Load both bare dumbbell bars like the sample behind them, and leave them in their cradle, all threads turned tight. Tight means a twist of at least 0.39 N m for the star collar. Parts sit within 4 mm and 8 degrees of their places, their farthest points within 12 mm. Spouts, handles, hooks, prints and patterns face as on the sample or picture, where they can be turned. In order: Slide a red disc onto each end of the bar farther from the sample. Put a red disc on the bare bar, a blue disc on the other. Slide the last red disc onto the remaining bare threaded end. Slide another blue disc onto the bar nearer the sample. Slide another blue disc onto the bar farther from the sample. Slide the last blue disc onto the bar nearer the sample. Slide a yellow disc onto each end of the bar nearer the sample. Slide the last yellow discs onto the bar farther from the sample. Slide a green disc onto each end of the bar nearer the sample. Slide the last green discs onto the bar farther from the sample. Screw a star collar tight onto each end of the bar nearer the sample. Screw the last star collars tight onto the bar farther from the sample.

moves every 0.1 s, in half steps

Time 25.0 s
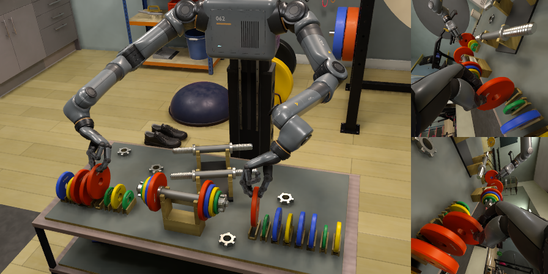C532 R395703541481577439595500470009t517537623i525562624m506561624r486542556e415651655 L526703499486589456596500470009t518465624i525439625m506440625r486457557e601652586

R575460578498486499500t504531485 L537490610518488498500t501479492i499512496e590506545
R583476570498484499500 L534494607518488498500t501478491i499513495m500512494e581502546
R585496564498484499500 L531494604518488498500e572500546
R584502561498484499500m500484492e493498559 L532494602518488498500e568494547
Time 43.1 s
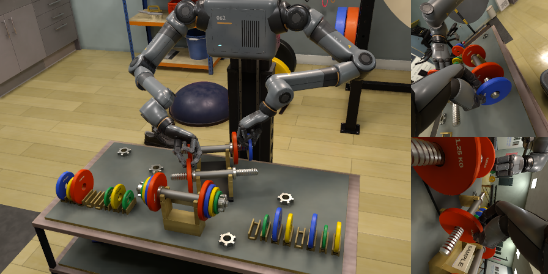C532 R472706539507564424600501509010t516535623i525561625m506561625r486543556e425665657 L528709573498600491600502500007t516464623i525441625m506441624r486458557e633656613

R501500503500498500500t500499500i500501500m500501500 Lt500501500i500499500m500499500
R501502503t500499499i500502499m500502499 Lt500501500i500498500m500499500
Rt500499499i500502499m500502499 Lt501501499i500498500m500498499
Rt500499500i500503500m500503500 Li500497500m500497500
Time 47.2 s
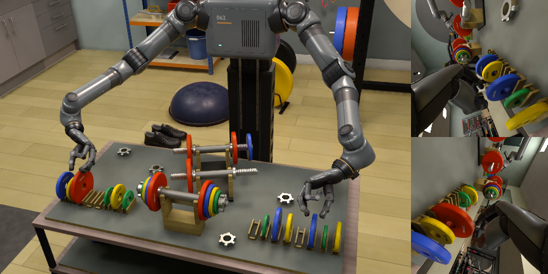C532 R376708545473550418595500469029t517524623i526570624m506569624r487540567e419657655 L566712480474558423595500468026t517475624i525432625m506432625r487460567e608656591

hold
hold
hold
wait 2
R500498500 L500498500
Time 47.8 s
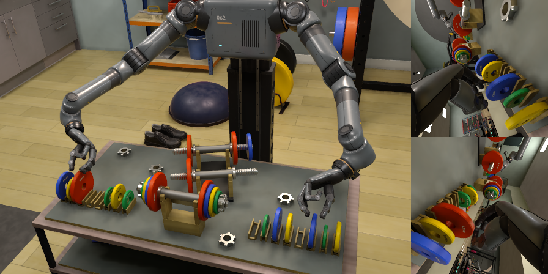C532 R376708545473550418595500469029t517524623i526570624m506569624r487540567e419657655 L566712480474558423595500468026t517475624i525432625m506432625r487460567e608656591

hold
Re494508511 Le509510504
R502498501e491516514 Le513518505
Re492520514 Le515520506
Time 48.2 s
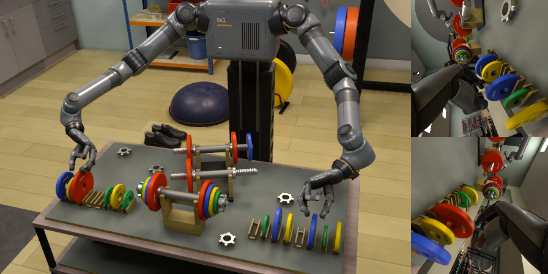C532 R376708545473550418595500469029t517524623i526570624m506569624r487540567e418658657 L566712480474558423595500468026t517475624i525432625m506432625r487460567e610658591

Re492520514 Le516520504
Re491526514 Le518524504
Re490528515 L500498500e519526505
Re490530515 Le518528504
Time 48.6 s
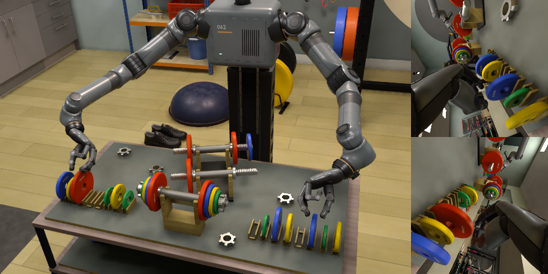C532 R376708545473550418595500468029t517524623i526570624m506569624r487540567e416664660 L566712480474558423595500468026t517475624i525432625m506432625r487460567e613663592

Re491530514 Le518530504
Re489530513 Le518528503
Re489530513 Le516528502
R502500501e491530512 Le515528501
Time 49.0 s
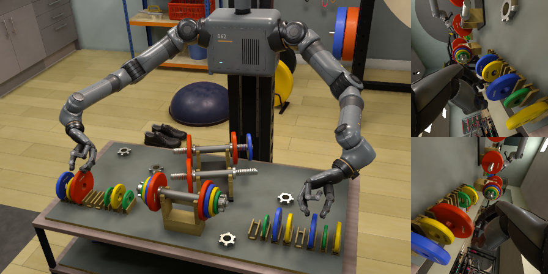C532 R376708545473550418595500468029t517524623i526570624m506569624r487540567e414671663 L566712480474558423595500468026t517475624i525432625m506432625r487460567e617669593

Re492528510 Le512530502
R499500502e491526507 Le512528502
Re492524505 Le513524500
Re494524504 Le511522500
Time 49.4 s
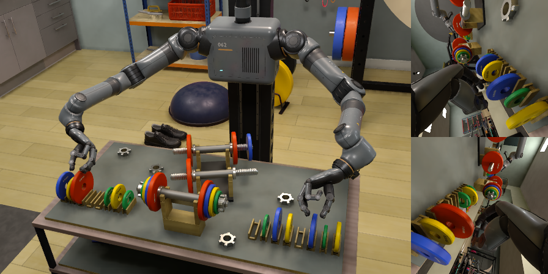C532 R376708545473550418595500468029t517524623i526570624m506569624r487540567e412677665 L566712480474558423595500468026t517475624i525432625m506432625r487460567e620675593

Re494520504 Le508520501
R500500500e495516502 L502502501498500499500e506518500
Re497514501 Le506514500
hold
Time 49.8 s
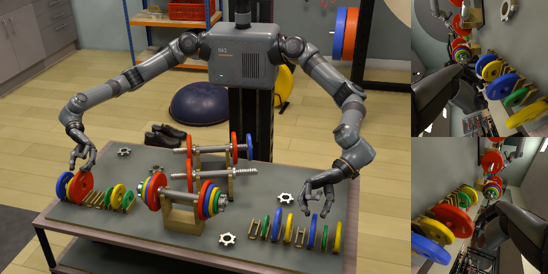C532 R376708545473550418595500468029t517524623i526570624m506569624r487540567e411680666 L566712480474557422595500468026t517475624i525432625m506432625r487460567e621679593

R502502501e497508501 Le501508498
Re497506501
hold
hold
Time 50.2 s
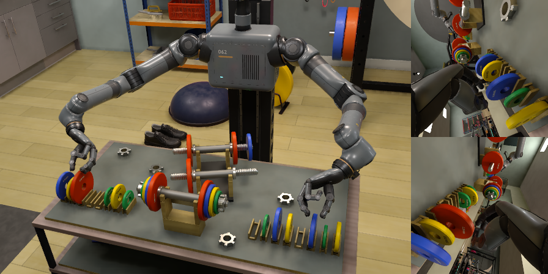C532 R376708545473550418595500468029t517524623i526570624m506569624r487540567e410682666 L566712480474557422595500468026t517475624i525432625m506432625r487460567e621680593

hold
R500500500
R500500500502500501500
R500500500507500498500
R498500499515500495500
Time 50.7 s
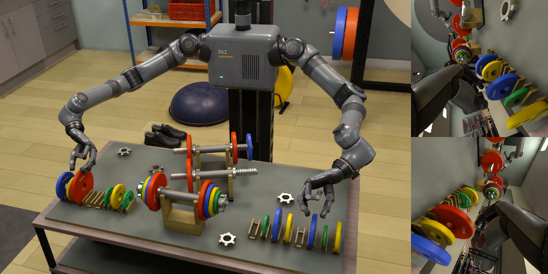C532 R376708545473553419595500468029t517524623i526570624m506569624r487540567e410681665 L566712480474557422595500468026t517475624i525432625m506432625r487460567e621680593

R499502497522500493500
R500502496527500491500
R498502495530500490500
R498502495530500490500
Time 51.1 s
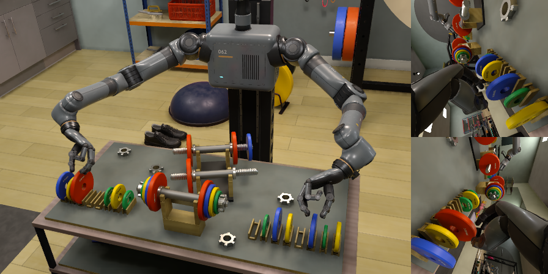C532 R376709545478570432595499468029t517524623i526570624m506569624r487540567e410675657 L566712480474557422595500468026t517475624i525432625m506432625r487460567e621680593

R500508496524500494500
R501512498514500497500
R500518500507500498500
R498518499
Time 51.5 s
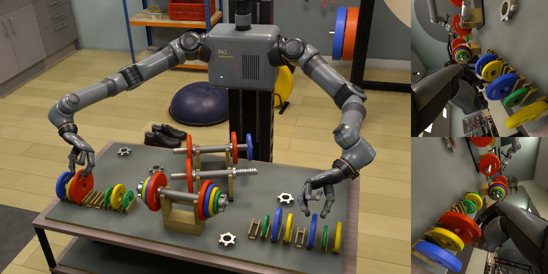C532 R376713544480577439595500468029t517524623i526570624m506569624r487540567e412672650 L566712480474557422595500468026t517475624i525432625m506432625r487460567e621680593

R500514500
R500506500
hold
hold
R500502500t500501500m500499500
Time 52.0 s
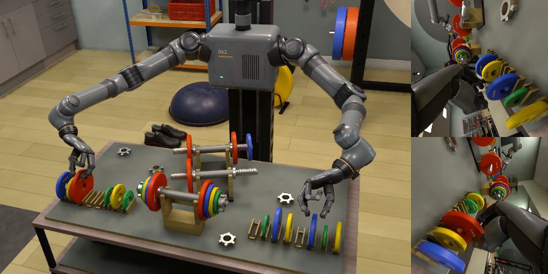C532 R376714544480577439595500468029t517524623i526570624m506569624r487540567e412673650 L566712480474557422595500468026t517475624i525432625m506432625r487460567e621680593

Rt500504500i500496500m500495500
hold
Rt500504500m500495500
Rt500503500i500496500m500495500
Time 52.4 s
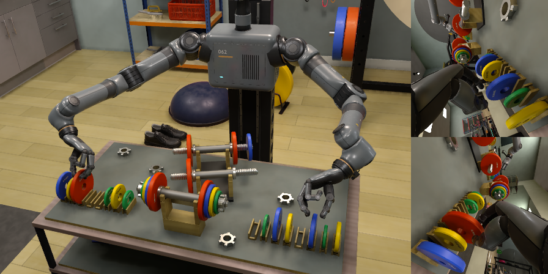C532 R376714544480577439595500468020t517529623i525566624m506564625r487540567e412673650 L566712480474557422595500468026t517475624i525432625m506432625r487460567e621680593

Rt500503500m500495500
Rt500503500i500496500m500500499
Rt500503500i500496500m500501499
Rt500503500i500496500m500502500
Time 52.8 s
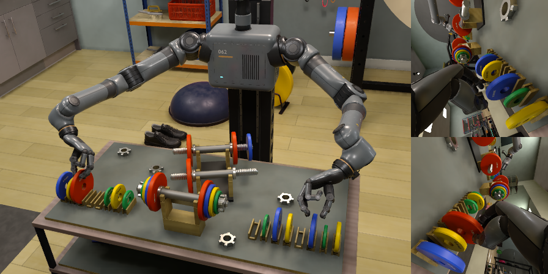C532 R376714544480577439595500468014t517532623i525562625m506563624r487540567e412673650 L566712480474557422595500468026t517475624i525432625m506432625r487460567e621680593

Rt500503500i500501500
Rt500499500i500499500
Rt501514495i499492497m500493497r500500499
Rt503528488i499484494m500486494r500500497
Rt505536481i498480491m500483491
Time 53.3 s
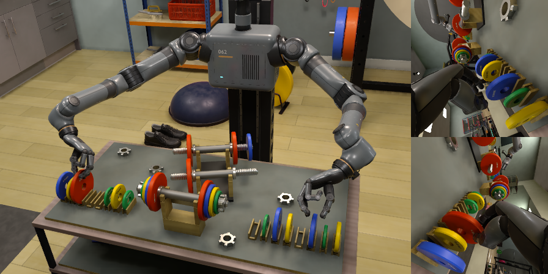C532 R376714544480577439595500468010t517535622i525561624m506561624r487540565e412673650 L566712480474557422595500468026t517475624i525432625m506432625r487460567e621680593

Rm500484492r500500497
Ri498480492r500500497
Rt506534482m500483492r500500497
Rr500500497
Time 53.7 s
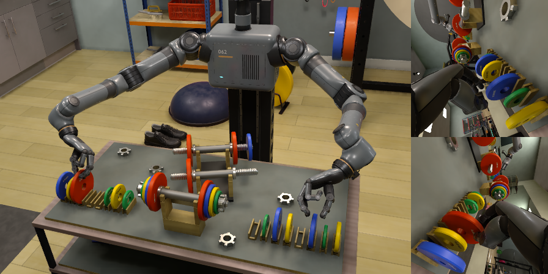C532 R376714544480577439595500468008t516536622i525561624m506561624r487540561e412673650 L566712480474557422595500468026t517475624i525432625m506432625r487460567e621680593

hold
Rt506533483r500501497
R502488501
R502472501
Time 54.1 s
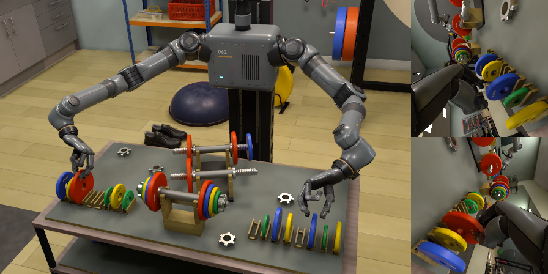C532 R376714544480577440595500468009t517536622i525561624m506561624r487541558e412673650 L566712480474557422595500468026t517475624i525432625m506432625r487460567e621680593

R500442500t505532484m500484492r500501499
R502410501
R504382506500498500500
R505376508502496501500t504531485i498481492m500486493r500501499
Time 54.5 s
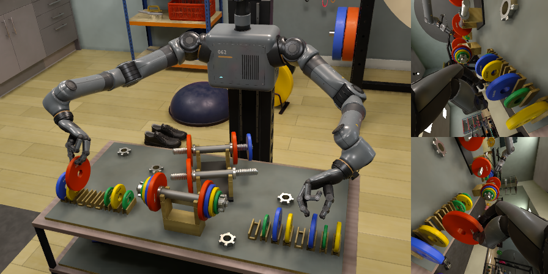C532 R376696544481577440595500469009t517536622i525561625m506561624r487542557e411667650 L566712480474557422595500468026t517475624i525432625m506432625r487460567e621680593

R507378505502496501500e494442487
R515386501503496499500t504530485e498444482
R540398502504494500500e498462493
R570416503504494500500t504530486e495484509
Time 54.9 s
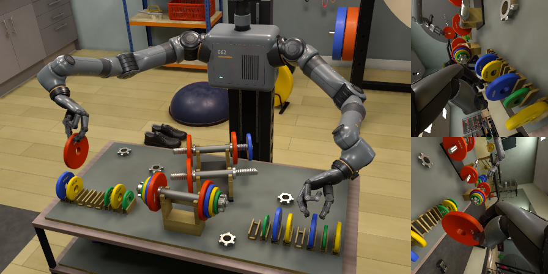C532 R381674544483579441596501473009t517536622i525561625m506561624r486543556e410657648 L566712480474557422595500468026t517475624i525432625m506432625r487460567e621680593

R594444501504494500500e492502521
R606470502504494500500e492512522
R611488499503494499500e492512522
R610492499503496499500
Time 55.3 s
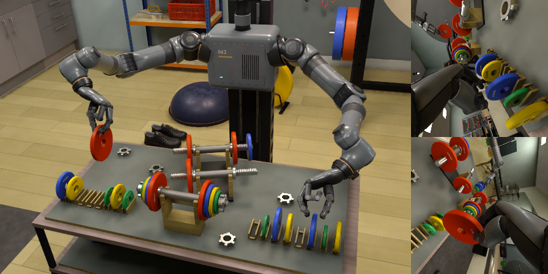C532 R404670543485581443597501477009t518536623i525561625m506561624r486543556e408659652 L566712480474557422595500468026t517475624i525432625m506432625r487460567e621680593

R611492501503496499500
R613490502503494499500
R611492501503494497500
R610492499503494499500t503529486m500487493
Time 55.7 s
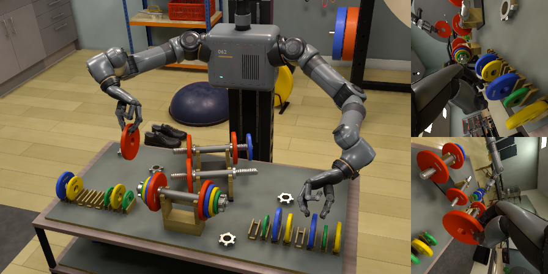C532 R428670542488583445598501480009t518536623i525561625m506561624r486543556e409661652 L566712480474557422595500468026t517475624i525432625m506432625r487460567e621680593

R610492499503494499500e509504482
R609490500503496499500e510502480
R610490503503496499500e512500473
R611490501503494499500e518502464
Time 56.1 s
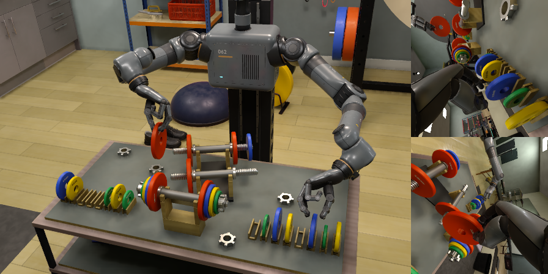C532 R452670541490584446599501484009t517536623i525561625m506561624r486543556e411662647 L566712480474557422595500468026t517475624i525432625m506432625r487460567e621680593

R610490499503494499500e522500459
R609492500503496499500e524498458
R609492500503496499500e527496457
R609492500503494499500e530492454
